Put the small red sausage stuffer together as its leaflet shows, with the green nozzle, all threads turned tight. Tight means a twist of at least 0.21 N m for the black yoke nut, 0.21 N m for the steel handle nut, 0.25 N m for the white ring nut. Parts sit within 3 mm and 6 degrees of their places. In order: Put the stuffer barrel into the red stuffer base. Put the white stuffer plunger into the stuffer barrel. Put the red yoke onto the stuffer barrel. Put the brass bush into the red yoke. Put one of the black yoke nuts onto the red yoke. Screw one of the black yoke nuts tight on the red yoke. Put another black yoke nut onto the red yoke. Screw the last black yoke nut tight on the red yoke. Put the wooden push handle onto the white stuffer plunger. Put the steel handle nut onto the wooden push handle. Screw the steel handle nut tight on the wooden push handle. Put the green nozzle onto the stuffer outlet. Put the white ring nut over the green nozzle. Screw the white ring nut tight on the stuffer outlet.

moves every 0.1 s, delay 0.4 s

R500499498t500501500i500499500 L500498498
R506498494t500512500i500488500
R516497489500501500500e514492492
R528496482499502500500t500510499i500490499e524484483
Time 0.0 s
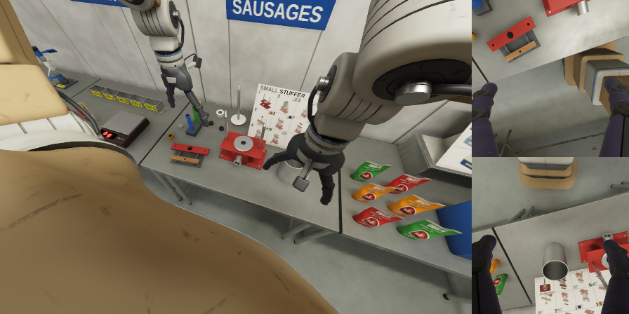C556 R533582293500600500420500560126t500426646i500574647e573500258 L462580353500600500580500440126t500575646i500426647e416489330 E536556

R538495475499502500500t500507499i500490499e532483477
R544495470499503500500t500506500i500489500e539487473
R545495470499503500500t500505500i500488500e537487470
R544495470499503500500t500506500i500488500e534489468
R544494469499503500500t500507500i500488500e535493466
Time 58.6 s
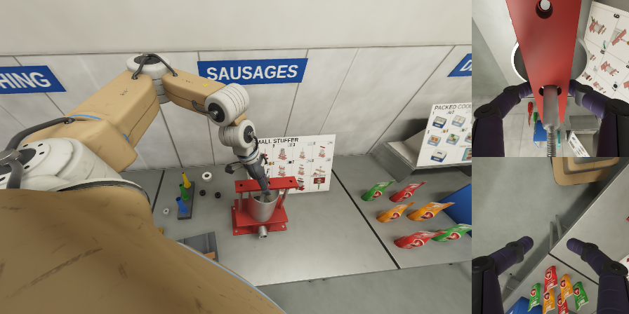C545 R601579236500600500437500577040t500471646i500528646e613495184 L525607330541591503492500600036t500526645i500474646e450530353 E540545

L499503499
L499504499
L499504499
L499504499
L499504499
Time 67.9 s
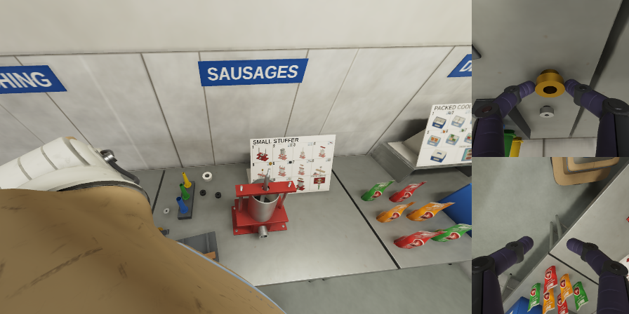C545 R601579236500600500437500577040t500471646i500528646e613495185 L416673316497590543400500492035t500524646i500473647e400573322 E540545

hold
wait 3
L500486499
L500473500499501500500e487482498
L502462504498507500500e481467502
L506459510498514499500
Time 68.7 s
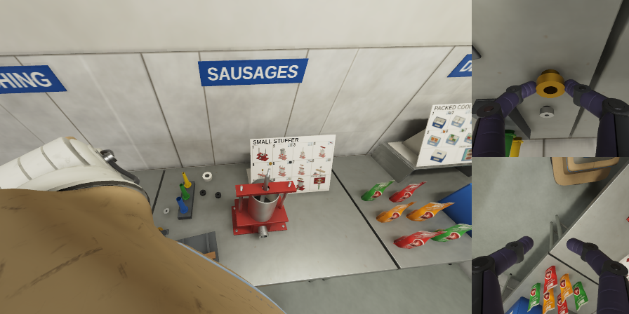C545 R601579236500600500437500577040t500471646i500528646e613495185 L416673316497590543400500492031t500524646i500477646e400573322 E540545

L510460516498519498500
L514463519499521498500
L517466521499520498500
L520467522499520497500
L523467523500521497500
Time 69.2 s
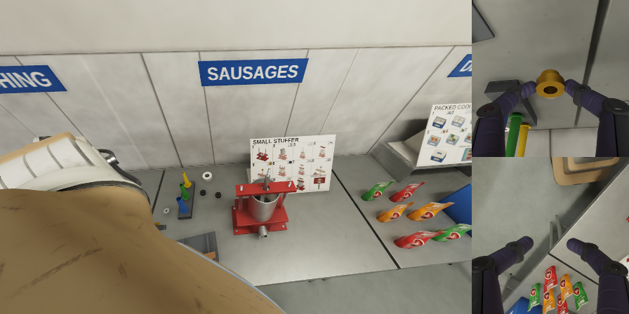C545 R601579236500600500437500577040t500471646i500528646e613495185 L418660318500591540400500501031t500524646i500477646e394561324 E540545

L526468523500521497500
L529470524500521497500
L533471525500521498500
L537472525501521498500
L541473524501520498500
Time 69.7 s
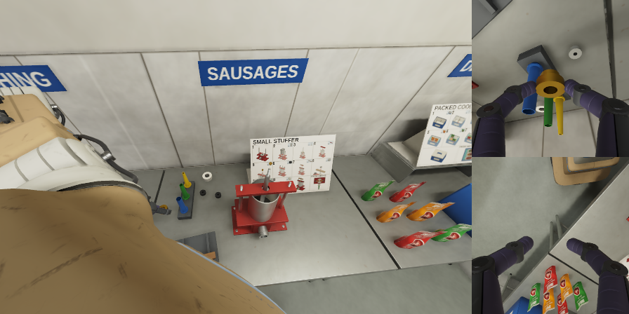C545 R601579236500600500437500577040t500471646i500528646e613495185 L427643329517592536407503536031t500524646i500477646e390534326 E540545

L544473522500520499500
L545472519500518500500
L547470514500517500500
L548468510500517500500
L547467505500516500500
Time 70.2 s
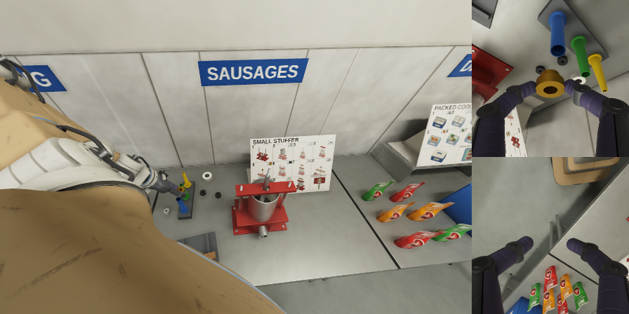C545 R601579236500600500437500577040t500471646i500528646e613495185 L446629341532590528426506567031t500524646i500477646e391518324 E540545

L547465502500514500500
L542467499500512500500e523565526
L538468496500510500500e535557529
L535470493501509501500e543532531
L531474491501508501500e539504527
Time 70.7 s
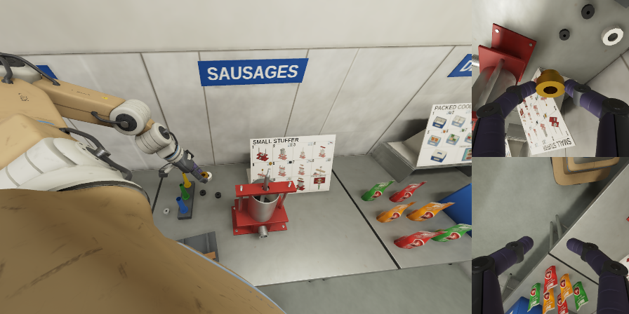C545 R601579236500600500437500577040t500471646i500528646e613495184 L470615348539590517450506586031t500524646i500477646e394526329 E540545

L528476491501508501500e532485522
L528476489501507500500e530477519
Re500501502 L533471485501508500500e537473519
L538466482502509500500e545467517
L542465479502510500500e548463514
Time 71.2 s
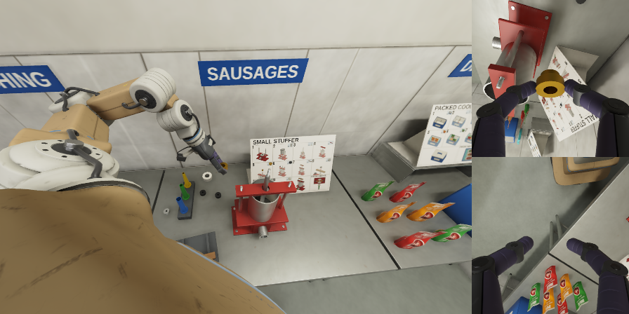C545 R601579236500600500437500577040t500471646i500528646e613495184 L489600346542590510465506594031t500524646i500477646e409545342 E540545

L543468478502510500500e548462508
L541474479502509500500e545465503
L538480483502507500500e539470500
L529488488502506499500e528478497
L520493493501504499500e520485496
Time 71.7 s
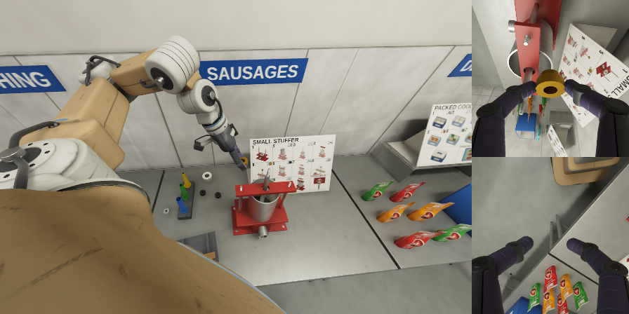C545 R601579236500600500437500577040t500471646i500528646e613495184 L506586338542590506479503598031t500524646i500477646e429530350 E540545

L510497496e509493498
L502498498500501499500
hold
hold
hold
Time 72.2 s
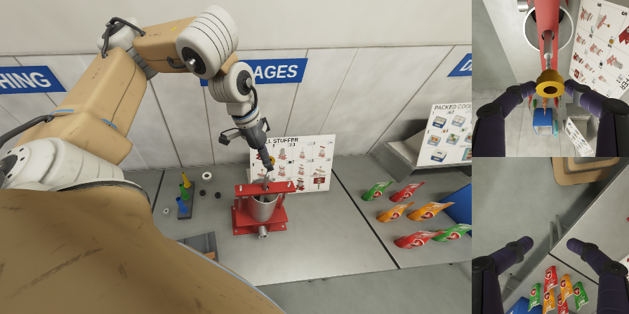C545 R601579236500600500437500577040t500471646i500528646e612495184 L523578331542591504491500600031t500524646i500477646e446515350 E540545

L499500499
L498504499
L497509499e498502501
L497514499501500500500e499501501
L498518499e501505502
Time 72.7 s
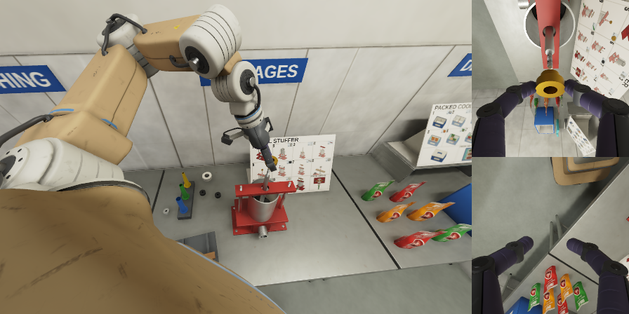C545 R601579236500600500437500577040t500471646i500528646e613495184 L524577330543590503492500600031t500524646i500477646e446515350 E540545

L499519498e503510503
L499517499e502511503
L499514499
L499513499
L499519499
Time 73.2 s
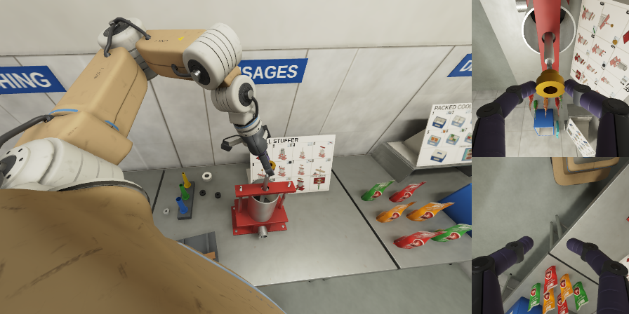C545 R601579236500600500437500577040t500471646i500528646e613495184 L524584331543590504492499600031t500524646i500477646e446516350 E540545

L499525499
L499529499
L499528499
L499521499
L499513499
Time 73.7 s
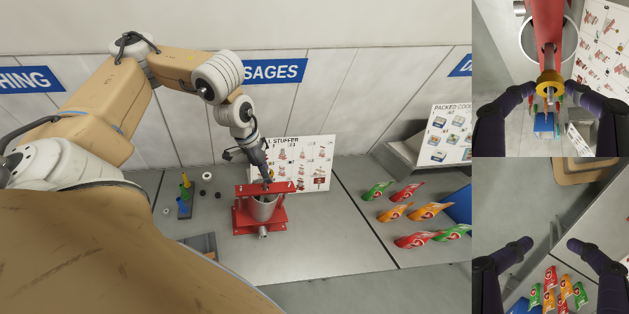C545 R601579236500600500437500577040t500471646i500528646e613495184 L524593331543590504492499600031t500524646i500477646e447522352 E540545

L499506499
hold
hold
hold
L500500499
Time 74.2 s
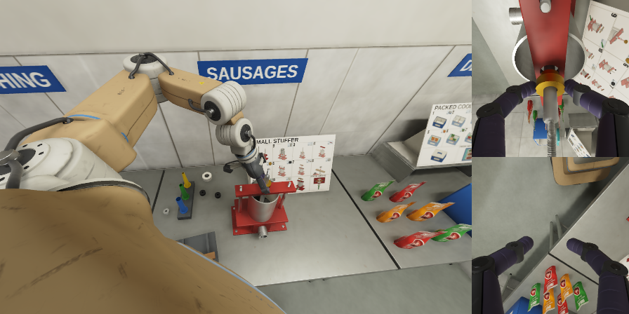C545 R601579236500600500437500577040t500471646i500528646e613495184 L524605330543590504492499600031t500524646i500477646e449530353 E540545

L501502499500500499500
L500504499
L499504499
L499504499
L500504499
L500504499
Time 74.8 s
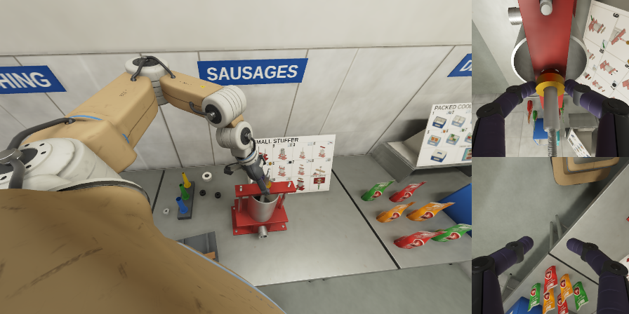C545 R601579236500600500437500577040t500471646i500528646e613495184 L524607331543590504492499600031t500524646i500477646e449532353 E540545

L499504499
hold
hold
L499498499
hold
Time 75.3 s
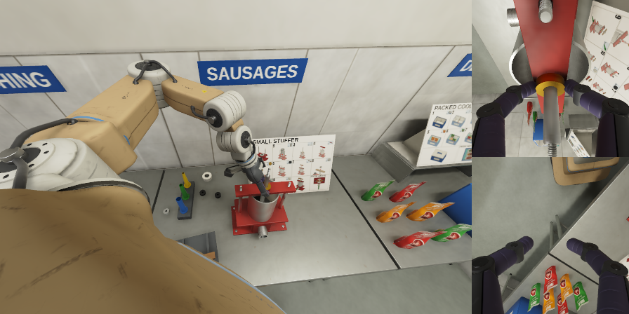C545 R601579236500600500437500577040t500471646i500528646e613495184 L524610331543590504492499600031t500524646i500477646e449534353 E540545

hold
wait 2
L500499499
Lt500494498i500508498
Lt500500501i500501500
Lt500502500i500498500
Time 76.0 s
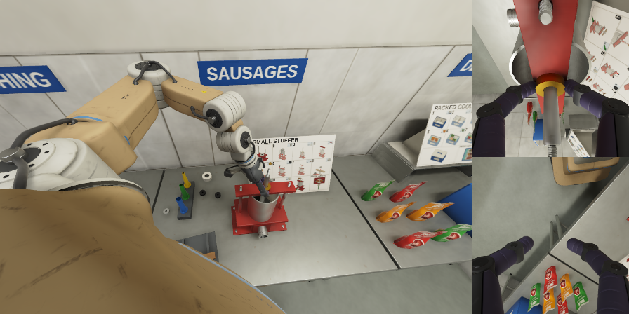C545 R601579236500600500437500577040t500471646i500528646e613495184 L524610331543590504492499600031t500524646i500477646e448534353 E540545

Lt500504500i500496500
Lt500508500i500492500
hold
Lt500504500
hold
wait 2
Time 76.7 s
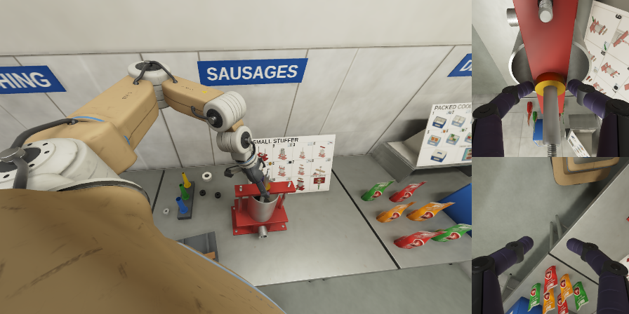C545 R601579236500600500437500577040t500471646i500528646e613495184 L524610331544590504492499600044t500531646i500470647e448534353 E540545

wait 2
L495492499
L490482499
L484471499498496500500
L478465502495488501500
L473471507492478502500
L470485514490469503500
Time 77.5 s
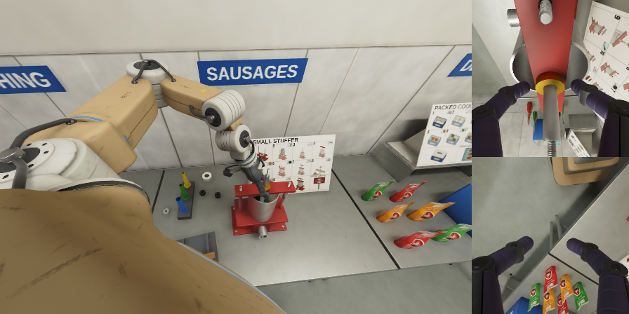C545 R601579236500600500437500577040t500471646i500528646e612495184 L523608330543590504492499600049t500533646i500468646e448533353 E540545

L468501519489464504500
L467511522489463504500
L466517521489462504500
L465523520490462504500e480509497
L466528519491463504500e482510497
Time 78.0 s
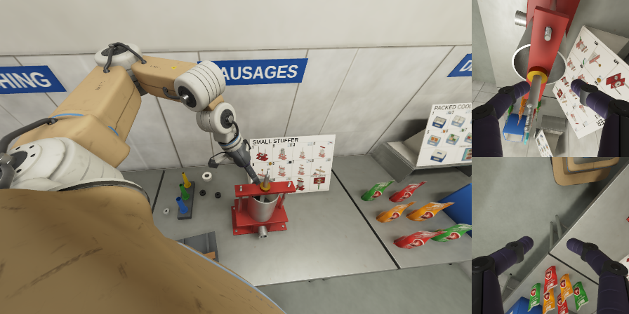C545 R601579236500600500437500577040t500471646i500528646e613495184 L511597335540592508459510591049t500533646i500467646e438526352 E540545

L465534519491462504500
L466538518492462504500
L466541517493462504500
L466541517493463503500
L466542517493464503500
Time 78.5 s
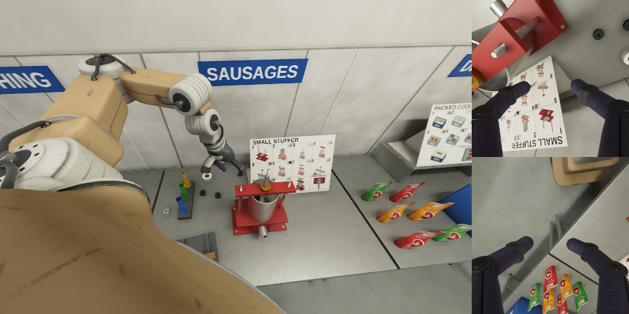C545 R601579236500600500437500577040t500471646i500528646e613495184 L494609346526596512412519543049t500533646i500467646e427530350 E540545

L467541517494465503500
L466543517494463503500
L467543516494463502500
L467543515494463502500
L471541514495465502500e507514501
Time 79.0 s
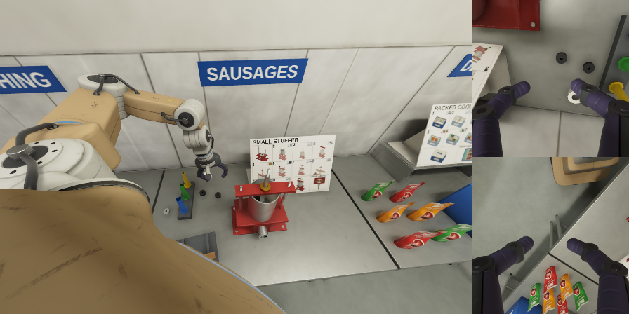C545 R601579236500600500437500577040t500471646i500528646e613495184 L477631356512599511403514478049t500533646i500467646e420539348 E540545

L476538511495469502500
L483532508496474501500
L489524504497481501500
L495515501499488500500
L498506499
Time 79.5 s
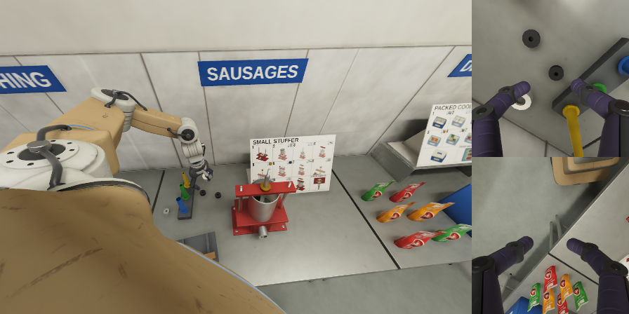C545 R601579236500600500437500577040t500471646i500528646e613495184 L460653364502600504436504423049t500533646i500467646e420547347 E540545

hold
hold
L500498499
hold
hold
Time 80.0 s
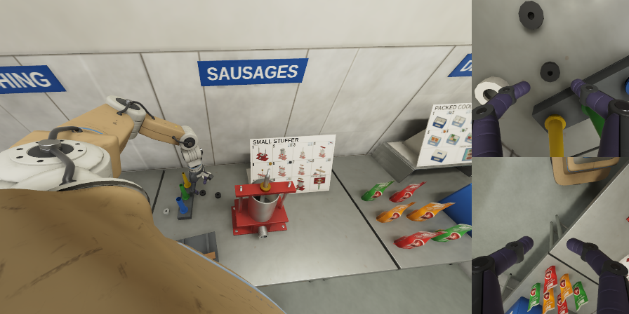C545 R601579236500600500437500577040t500471646i500528646e613495184 L456663366500600500457500410049t500533646i500467646e423553347 E540545

L500498499
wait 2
L501501499500496500500t500497500i500503500
L501505498500492500500t500494499i500509499
L501509498500487500500t500497500i500504500
L500511498500485500500t500501500i500499500
L500515498500487500500
L500518498500490500500
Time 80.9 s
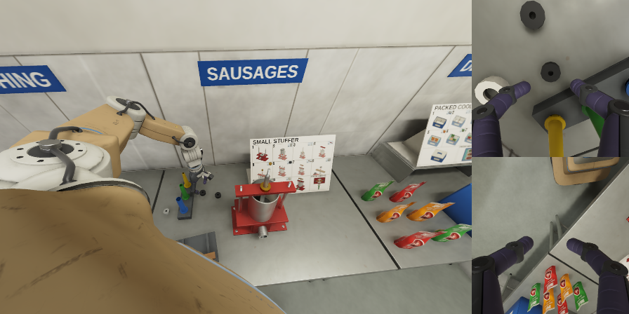C545 R601579236500600500437500577040t500471646i500528646e613495184 L456663366501600500460500408046t500531646i500469646e423553347 E540545

L500517499501495500500
L500513499
L500507499
L500502498500500500500
hold
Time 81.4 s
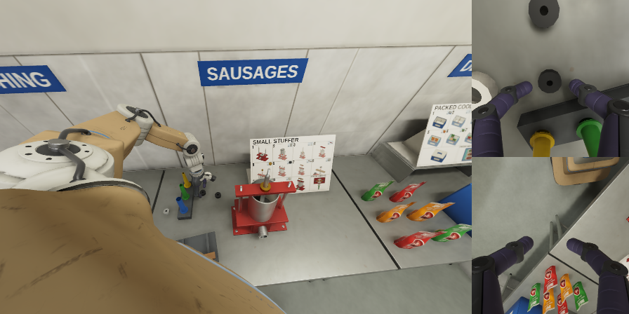C545 R601579236500600500437500577040t500471646i500528646e613495184 L457672366500600499480499402045t500531646i500470646e426559346 E540545

hold
Lt500494500i500505500
Lt500488500i500511500
Lt500489500i500511500
Lt500497499i500506499
Lt500494497i500512496
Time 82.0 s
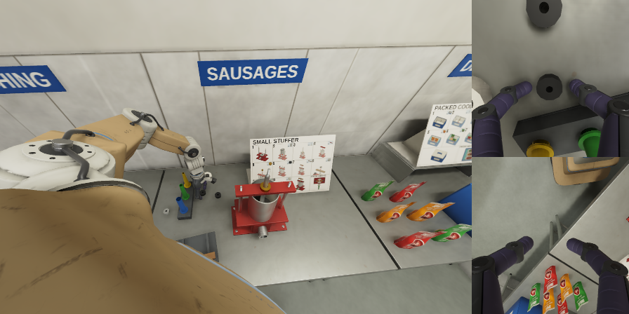C545 R601579236500600500437500577040t500471646i500528646e613495184 L457675366500600500481500402044t500531646i500470646e428561346 E540545

Lt500488495i500518493
Li500518494
Lt500487496
Lt500490497i500515495
Lt500494499i500509498
Lt500496499i500507498
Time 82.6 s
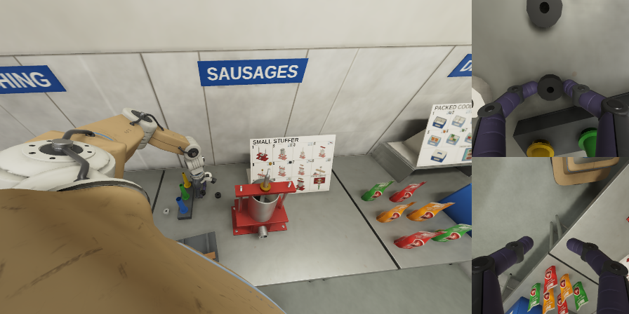C545 R601579236500600500437500577040t500471646i500528646e613495184 L457675366500600500481500402027t500522645i500479646e428561346 E540545

Lt500495499
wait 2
L499486499
L500473499500501500500
L504462496500506500500t500494498i500508498e490477504
L509457493499511500500t500492498i500510497
